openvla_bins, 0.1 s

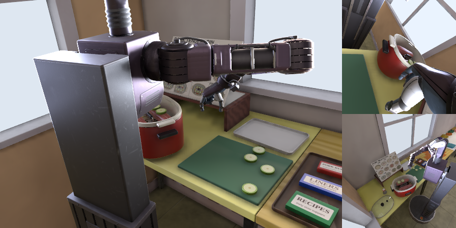R 160 -20 1064, 11 84 54, -97 -3 24, 40, tips 13 4 105, 13 75 106, 5 36 62, -8 34 56, -18 33 50. Base. Camera 628, -8 -90 -43

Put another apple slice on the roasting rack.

144 137 125 129 130 128 126 128 128 128 128 128 128 128 128 128 128 128 128 128 128 128 128 128 128
